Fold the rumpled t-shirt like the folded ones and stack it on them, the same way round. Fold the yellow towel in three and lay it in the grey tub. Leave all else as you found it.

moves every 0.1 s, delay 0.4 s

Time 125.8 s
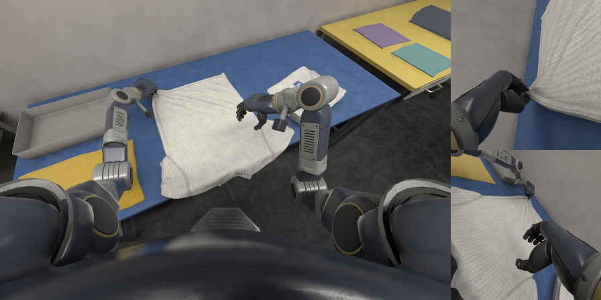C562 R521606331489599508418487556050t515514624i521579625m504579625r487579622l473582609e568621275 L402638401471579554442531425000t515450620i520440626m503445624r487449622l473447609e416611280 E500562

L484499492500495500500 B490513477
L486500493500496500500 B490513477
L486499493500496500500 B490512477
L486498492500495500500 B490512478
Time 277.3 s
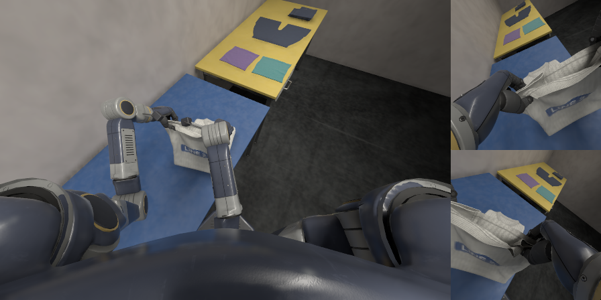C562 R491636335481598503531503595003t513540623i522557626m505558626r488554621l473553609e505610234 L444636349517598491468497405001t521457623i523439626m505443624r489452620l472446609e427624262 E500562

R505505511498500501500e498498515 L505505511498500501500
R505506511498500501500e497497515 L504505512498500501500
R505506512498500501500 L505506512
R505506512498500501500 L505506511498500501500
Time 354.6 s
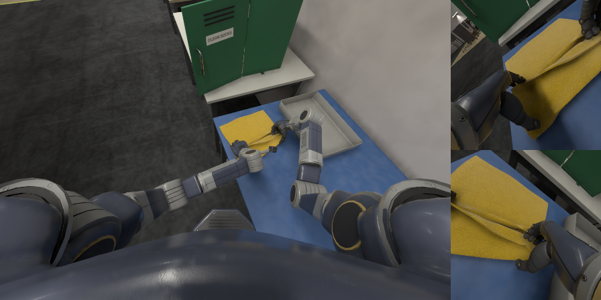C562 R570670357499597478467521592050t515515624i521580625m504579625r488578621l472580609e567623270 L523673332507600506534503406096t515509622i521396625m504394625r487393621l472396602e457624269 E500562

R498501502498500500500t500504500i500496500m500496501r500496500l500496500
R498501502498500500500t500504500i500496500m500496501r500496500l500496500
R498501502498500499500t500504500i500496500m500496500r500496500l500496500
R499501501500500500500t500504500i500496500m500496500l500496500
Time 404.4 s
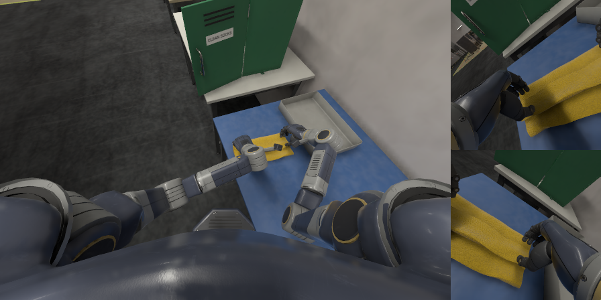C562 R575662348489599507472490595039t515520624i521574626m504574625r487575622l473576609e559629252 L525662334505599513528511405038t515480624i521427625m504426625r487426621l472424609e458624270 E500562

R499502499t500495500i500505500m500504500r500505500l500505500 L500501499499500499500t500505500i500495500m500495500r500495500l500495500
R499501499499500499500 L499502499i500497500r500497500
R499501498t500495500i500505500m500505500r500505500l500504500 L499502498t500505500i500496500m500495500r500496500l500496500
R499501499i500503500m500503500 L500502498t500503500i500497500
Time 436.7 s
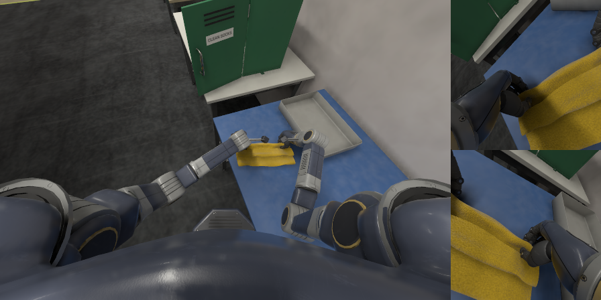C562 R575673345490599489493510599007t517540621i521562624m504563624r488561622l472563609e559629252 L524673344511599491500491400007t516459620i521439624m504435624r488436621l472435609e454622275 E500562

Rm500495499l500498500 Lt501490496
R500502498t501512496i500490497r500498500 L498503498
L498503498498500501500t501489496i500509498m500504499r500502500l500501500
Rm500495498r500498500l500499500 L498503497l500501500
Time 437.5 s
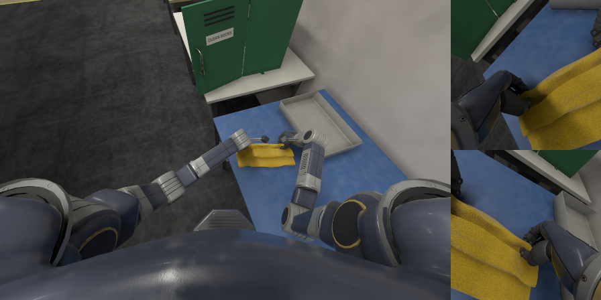C562 R575673344491599489493511599006t517541622i521562625m504561625r488558622l472560609e559629252 L524673343510599489499489401004t516459622i521440625m504439624r488441622l472440609e454622275 E500562

Rr500498500l501499500 Lr500502500
Li500510497
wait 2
R500497497 L498498497500499500500l500501500
R500491496501501500500 L498492496501499500500m501505499
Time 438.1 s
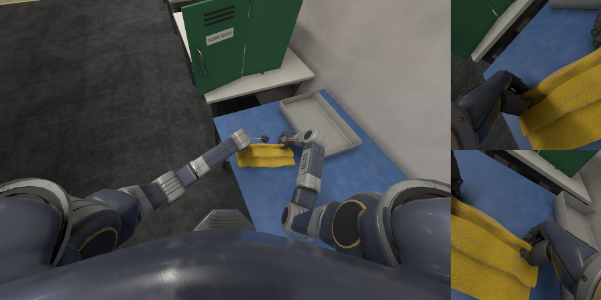C562 R575673344490599488493511599006t516540622i520561625m504561625r488557622l473558609e559629252 L524673343510599489499489401003t516459622i521440625m504440624r488443622l472442609e454622275 E500562

R500488496502501500500t501514494i500489496 L499489496t501486495
R500486496502500500500 L499487496502500500500r500501499
R500486497 L499487497i499511496r500502499
R500486497502500500500 L499487497502500500500t501486494m500505498l500501500
R499486496503500500500 L499486496503500500500
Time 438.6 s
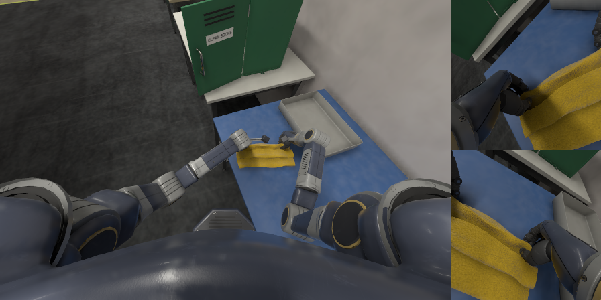C562 R575670343490599490494510599006t516540622i520561625m504560625r488556622l473558609e558629251 L523670342511599490500490400003t517459622i521440625m504441625r488444622l472443609e454622274 E500562

R499486494503500500500m501494498 L499486494503500500500
R499485493503500500500 L499486493503500500500
R499485493503500500500 L500486493503500500500t501486494i500512496
R500486493503500500500 L500486493503500500500
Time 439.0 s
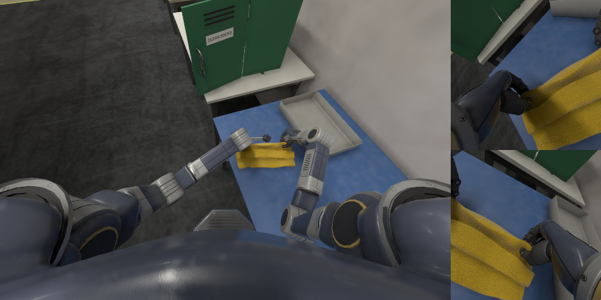C562 R575665342490599492494507600005t517541622i521561625m504560625r488556622l473558609e557629250 L523665341510599493500493400003t516458622i521440625m504441625r488445621l472443609e453623272 E500562

R500486493503500500500l500499500 L500485493503500500500
R499486493504500500500 L499485493503500500500
R499485493504500500500 L499486493504500500500
R499484495 L499485494503500500500
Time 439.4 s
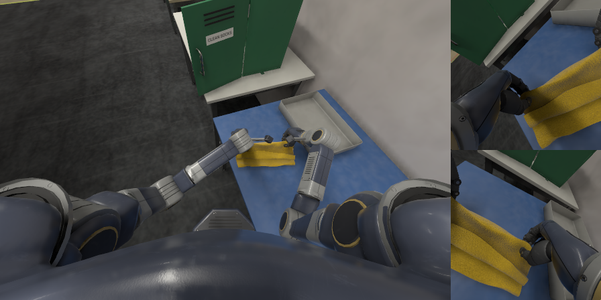C562 R575659340490599497494502600005t517541622i521561625m504560625r488556622l473558609e556630247 L524659339510599498500498400003t517458622i521440625m504441625r488445621l472444609e453624271 E500562

R499482496502500500500 L500482496502500500500
R500481497 L500481498502500500500
R500482497501500501500 L499482497
R499482497502500501500 L499482496501500500500
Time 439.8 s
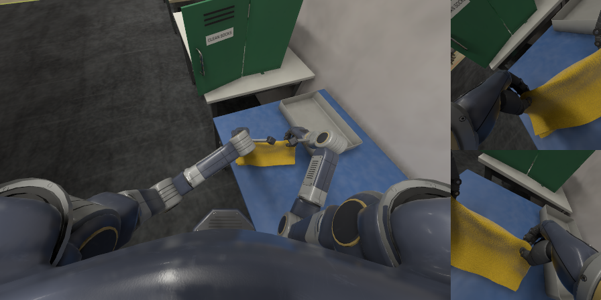C562 R575652337490599502494497600005t517541622i521561625m504560625r488556622l473557609e555630245 L523653336510599503500503400003t517458622i522440625m504441625r488445621l472444609e452625269 E500562

R499482497502500500500 L500482496502500500500e500497507
R499481496502500500500 L500482497502500500500
R499481497502500500500 L499481497502500500500
R499482497502500500500 L499481496
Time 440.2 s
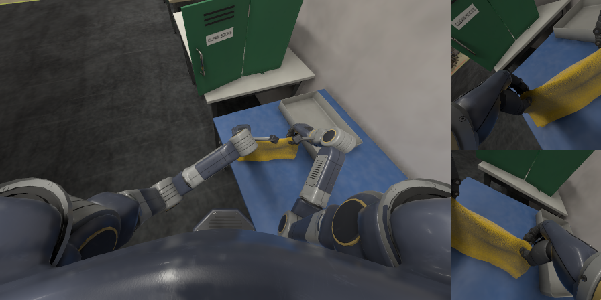C562 R575644336489599505494494600005t517541622i521561625m504560625r488556622l473557609e556630246 L523644335510599506500506400002t517458622i522440625m504441625r488445621l472444609e453624271 E500562

R499483497 L499483497502500500500
R500489498 L500490498
hold
R499499499 L499499499
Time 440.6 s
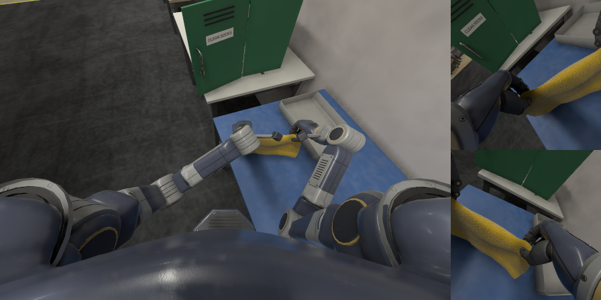C562 R575637336489599508494491599005t517541622i521561625m504560625r488556622l473557609e557630248 L524637334510599509500509400002t517458622i522440625m504441625r488445621l472444609e454623274 E500562

hold
hold
R499499499501500500500
hold
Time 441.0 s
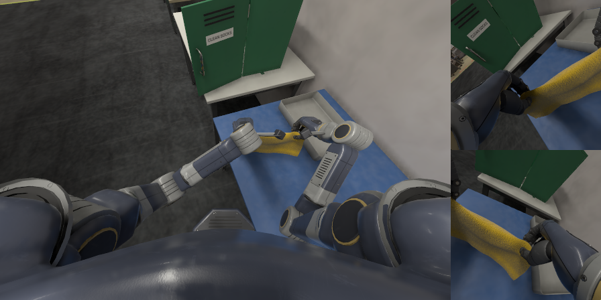C562 R575633335489599508494491599005t517541622i521561625m504560625r488556622l473557609e557629249 L524633334510599510500510401002t517458622i522440625m504441625r488445621l472444609e454622274 E500562

hold
hold
hold
hold
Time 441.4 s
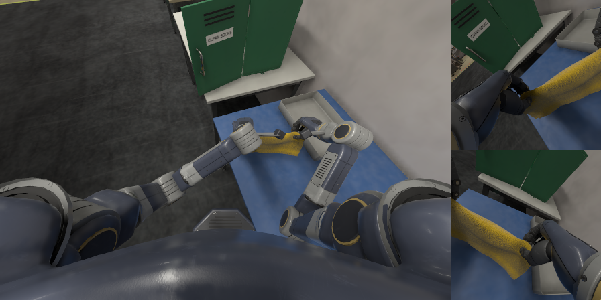C562 R575633335489599509494490599005t517541622i521561625m504560625r488556622l473557609e557630249 L524633334510599510500510401002t517458622i522440625m504441625r488445621l472444609e454622274 E500562

hold
hold
hold
R489497503500501500500 L489497505500501500500
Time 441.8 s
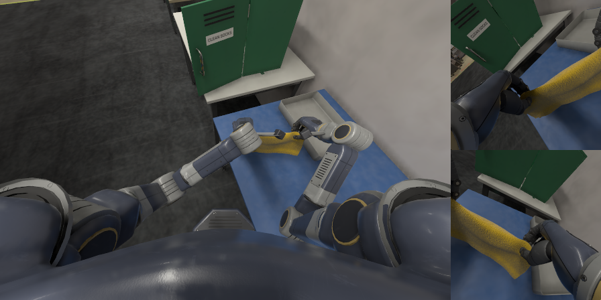C562 R575633335489599509494490599005t517541622i521561625m504560625r488556622l473557609e557630249 L524633334510599510500510401002t517458622i522440625m504441625r488445621l472444609e454622274 E500562

R479495508 L479495511500502500500
R475494510500502499500 L475494513500502500500
R475494510500502500500 L475494513500502500500
R476494510500502500500 L476495513500502500500
R477494509500502500500 L477495513500502500500
R476494509500502500500 L477494513500502500500
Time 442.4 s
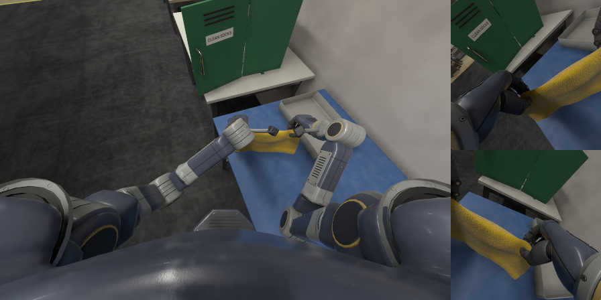C562 R568632338490599509496491599005t517541622i521561625m504560625r488556622l473557609e557629249 L517632338510599510498510401002t517458622i522440625m504441625r488446621l472444609e451623273 E500562

R476495510500502500500 L477494513
R476495510500502500500 L476494513500501500500
R477494509e505497512 L476494513500502500500
R477494509500502500500 L477494513500502500500
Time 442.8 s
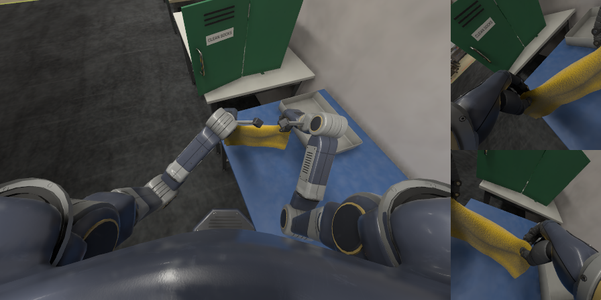C562 R557629343490599509499491600005t517541622i521561625m504560625r488556622l473557609e558629253 L506630344511599509495510401002t517458622i522440625m504441625r488446621l472444609e447624272 E500562

R477495509 L477494513500502500500
R476494509500501500500 L477495513500502500500
R477494510500502500500 L477495513500502500500
R476494510500502500500 L477494513m500505498e490495508
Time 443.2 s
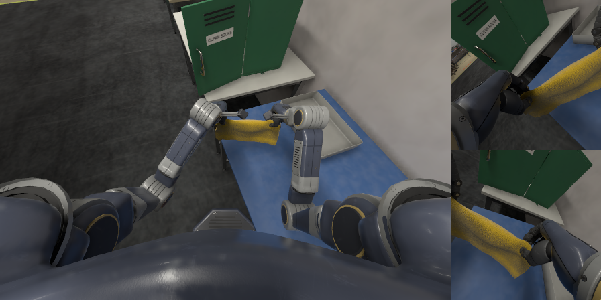C562 R547627348490599509502491600005t517541622i521561625m504560625r488556622l473557609e559628258 L496627351511599508492509401002t517458622i522440625m504441625r488446621l472444609e444623272 E500562

R476494509500502501500 L476494513499502500500
R477494509500502501500 L477494512
R477495510500502500500 L477494512500502500500
R477495509 L477494513
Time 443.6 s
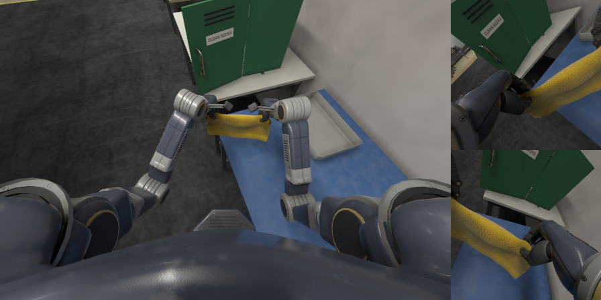C562 R536625352491599508504492600005t516541622i521561625m504560625r488556622l473557609e559626265 L486625357511599508490509401002t517458622i522440625m504441625r488446621l472444609e441622274 E500562

R477494509500502500500 L477494513500501500500
R477494509 L477494513500502500500
R477494509500502500500 L477494513500502500500
R477494510500502500500t501514495 L477494512500502500500
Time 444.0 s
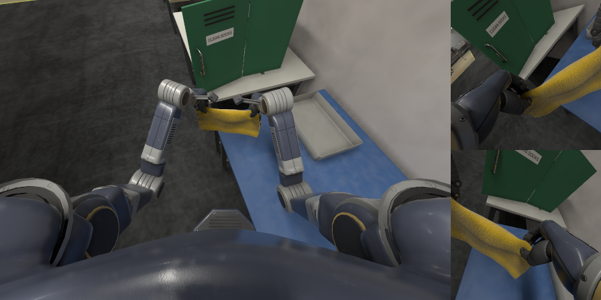C562 R526623357490599508507492599005t516541622i521561625m504560625r488556622l473557609e557624272 L475623363511599506486508401002t517458622i522440625m504441625r488446621l472444609e437620277 E500562

R477494510500502500500 L478495512500502500500
R477494509 L477494513500502500500
R479495508501501500500i499488496r500499500 L479494512
R487497504 L487496507
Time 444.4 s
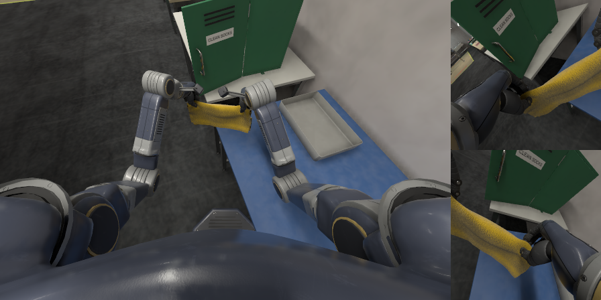C562 R516621362491599508510493599005t516541622i521561625m504560625r488556622l473557609e553620280 L465621369511599505483507402002t517458622i522440625m504441625r488446621l472444609e434617281 E500562

hold
Rt501515494
R502499499 Lm500505498
hold
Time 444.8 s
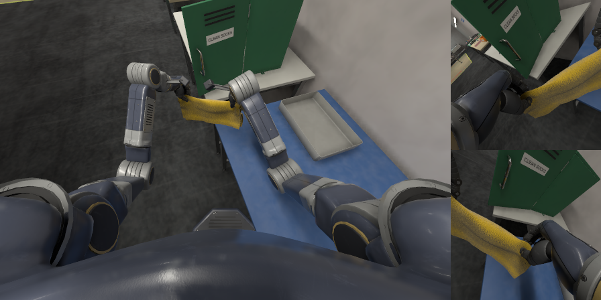C562 R507619365491599508512493599005t516541622i520561625m504560625r488556622l473557609e549616285 L457619374512599505482507402002t517458622i522440625m504441625r488446621l472444609e431614284 E500562

hold
R501499500 L501500499
hold
R502499499 L502499499500501500500
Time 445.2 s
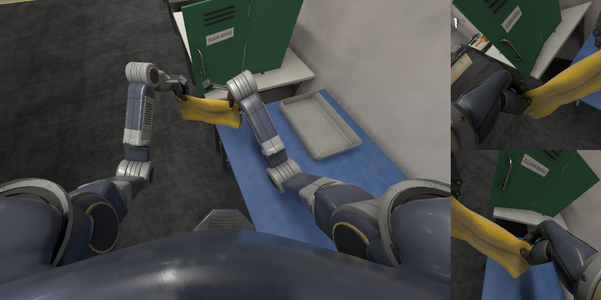C562 R507619365491599509512492599005t516541622i520561625m504561625r488556622l473557609e549616285 L457619374512599505482507402002t517458622i522440625m504441625r488446621l472444609e430614284 E500562

hold
L501499499500500500500t500485494
hold
Lr500501500
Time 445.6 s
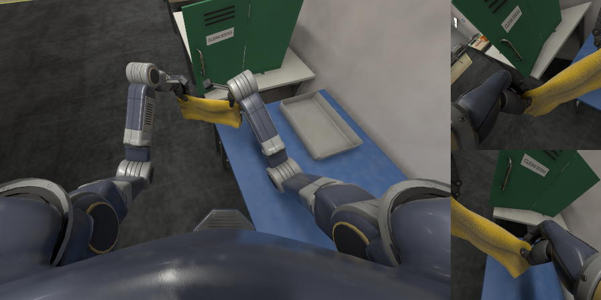C562 R507619365491599509512492599005t516541622i520561625m504561625r488556622l473557609e549616285 L457619374512599505481507402002t517458622i522440625m504441625r488446621l472444609e431614284 E500562

Ll500501500
hold
B500500499
B502502494
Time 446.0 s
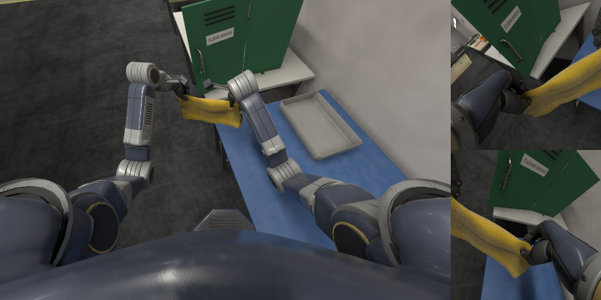C562 R507619365491599509512492599005t516541622i520561625m504561625r488556622l473557609e549616285 L457619374512599505481507402002t517458622i522440625m504441625r488446621l472444609e431614284 E500562

B506504485
R500500500499501500500 B510506476
B513509467
R500500500500500500500 L500500500 B517511458
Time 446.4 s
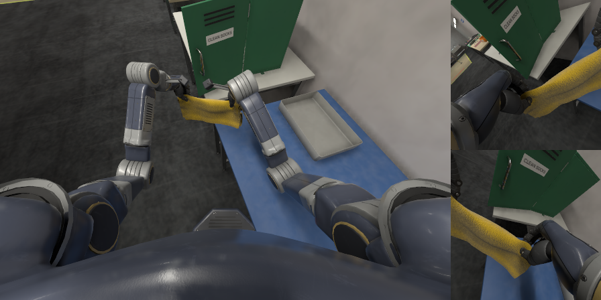C562 R507619366491599509512492599005t516541622i520561625m504561625r488556622l473557609e549616285 L457619374512599505481507402002t517458622i522440625m504441625r488446621l472445609e430614284 E500562

B520513451
B523514444
R501499499 B525516437
B527517432
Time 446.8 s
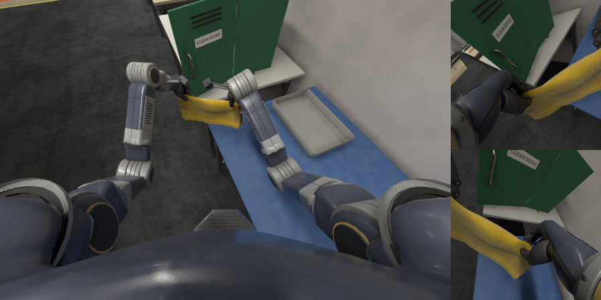C562 R507619366491599508512493599005t515541622i520561625m504561625r488556622l473557609e549616286 L457619374512599505481507402002t517458622i522440625m504441625r488446621l472445609e431614284 E500562

Rm500493497 B529518428
L501499499 B531518425
B532519422
Lm500505498 B532519421
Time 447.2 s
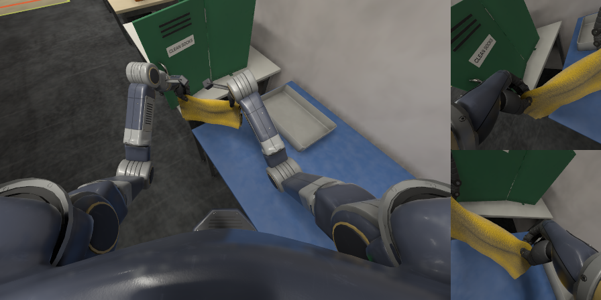C562 R507619366491599508512493599005t514541622i520560625m504561625r488556622l473557609e549616286 L457619374512599505481507402002t518458622i522440625m504441625r488446621l472445609e431614284 E500562

Rl500499500 Li499513496 B532519421
B531519423
Lm501505498 B530519425
Rr500498500 Lr500501500 B529518428
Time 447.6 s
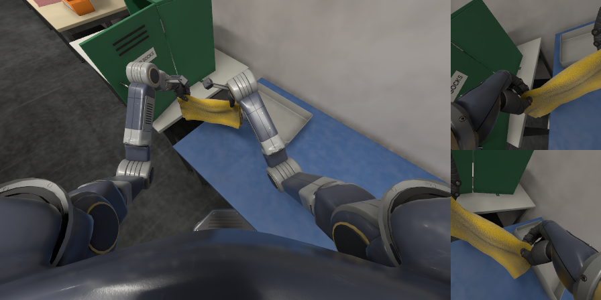C562 R507619366491599508512493599005t514540623i520560625m504561625r488556622l473557609e549616285 L457619374512599505481507402002t518458622i522440625m504442625r488446621l472445609e431614284 E500562

Lm501506498 B528516432
Lt499484493 B526515437
Rr500499499 Lm500505498l500501500 B523514443
B519513450
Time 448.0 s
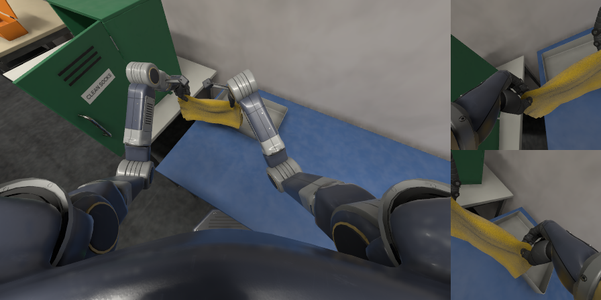C562 R507619365491599508512493599005t513540623i520560625m504561625r488556622l473556609e549616285 L457619374512599505481507402002t518458623i521441626m504442625r488447621l472445609e431614284 E500562

B516511458
B513509467
B510506476
B506504484
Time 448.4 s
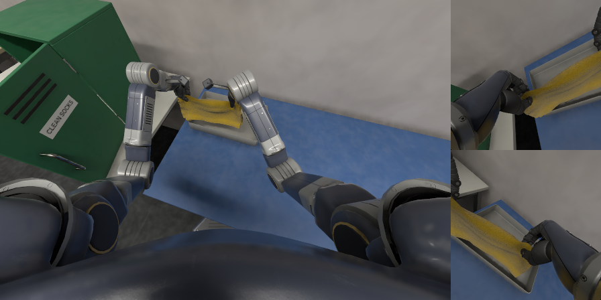C562 R507619365491599508512493599005t513540623i520559625m504560625r487556622l473556609e549616284 L457619373512599505481507402001t519458623i521441626m504443625r488447621l472445609e430614281 E500562

hold
Lm500505498
hold
hold
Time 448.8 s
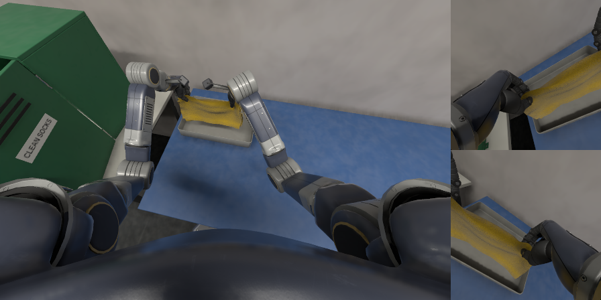C562 R507619365491599508512493599005t513540623i520559625m504560625r487556622l473556609e549616285 L457619374512599505481507402001t519458623i521441626m504443625r488447621l472446609e431614283 E500562

hold
hold
Li499513495
hold
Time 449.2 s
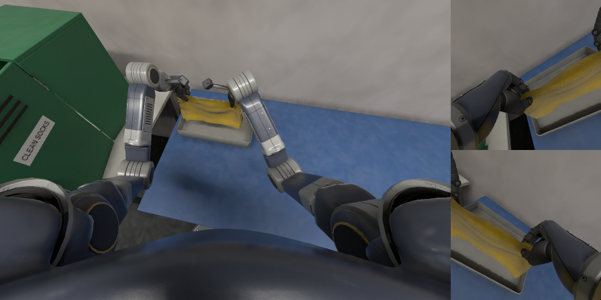C562 R507619365491599508512493599005t513540623i520559625m504560625r487556622l473556609e549616286 L457619374512599505481507402001t519458623i521441626m504443625r488447621l472446609e431614284 E500562

hold
hold
hold
hold
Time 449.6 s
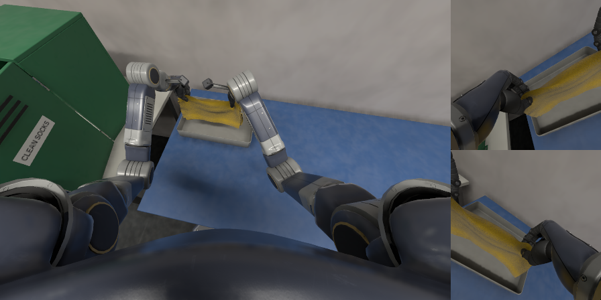C562 R507619365491599508512493599005t513540623i520559625m504560625r487556622l473556609e549616285 L457619374512599505481507402001t519458623i521441626m504443625r488447621l472446609e431614284 E500562

hold
hold
hold
hold
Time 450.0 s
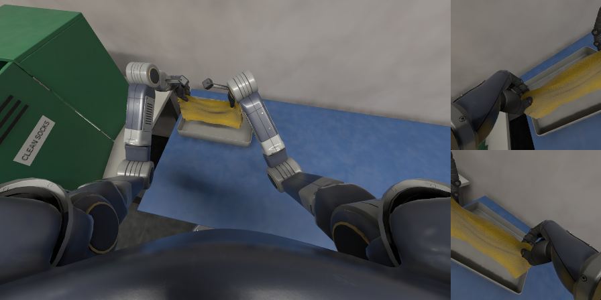C562 R507619365491599508512493599005t513540623i520559625m504560625r487556622l473556609e549616285 L457619374512599505481507402001t519458623i521441626m504443625r488447621l472446609e431614284 E500562

hold
hold
hold
hold
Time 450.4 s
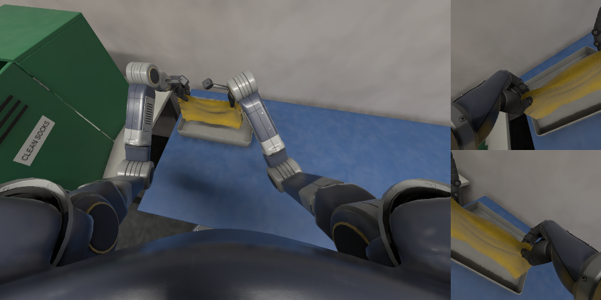C562 R507619365491599508512493599005t513540623i520559625m504560625r487556622l473556609e549616285 L457619374512599505481507402001t519458623i521441626m504443625r488447621l472446609e431614284 E500562

hold
hold
hold
hold
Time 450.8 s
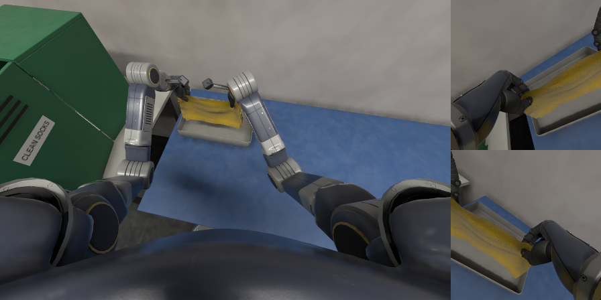C562 R507619365491599508512493599005t513540623i520559625m504560625r487556622l473556609e549616285 L457619374512599505481507402001t519458623i521441626m504443625r488447621l472446609e431614284 E500562

hold
hold
hold
hold
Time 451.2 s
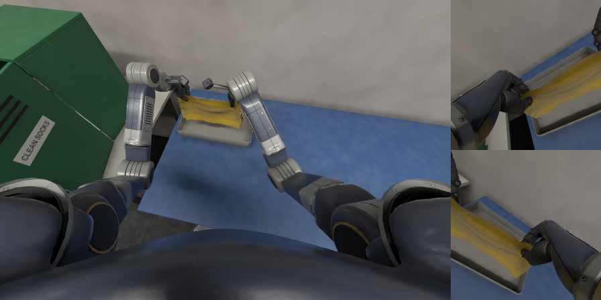C562 R507619365491599508512493599005t513540623i520559625m504560625r487556622l473556609e549616285 L457619374512599505481507402001t519458623i521441626m504443625r488447621l472446609e431614284 E500562

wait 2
R501503499e500503501 L501503499e500503501
R501510499e500510501 L501510499e500509501
R500517499e500517501 L500517499e500516501
R500522499e500521499 L500522499e501521500
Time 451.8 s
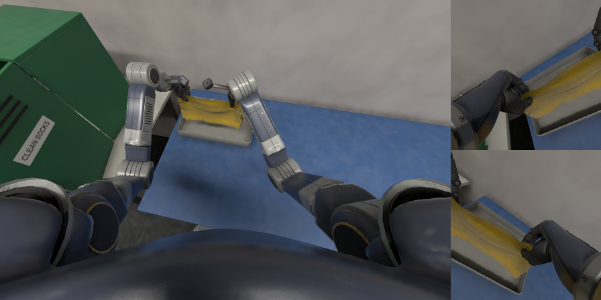C562 R507619365491599508512493599005t513540623i520559625m504560625r487556622l473556609e549616285 L457619374512599505481507402001t519458623i521441626m504443625r488447621l472446609e431614284 E500562

R501525499e500522498 L500525499e501522499
R501523499e500521499 L501522499e500521499
R501520499e500520501 L501519499e500519501
R500519499e500519501 L500518499e500519501
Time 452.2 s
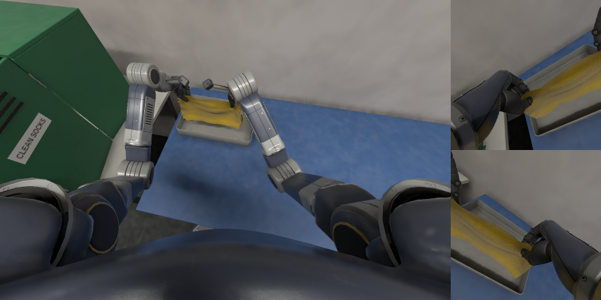C562 R507620366491599508512493599005t513540623i520559625m504560625r487556622l473556609e549616285 L457620374512599505481507402001t519458623i521441626m504443625r488447621l472446609e431614283 E500562

R500518499e500518502 L500518499e500519501
R500515498e500518503 L500516498e500518502
R501510498e499515504 L501510498e499515504
R501503499 L501503499
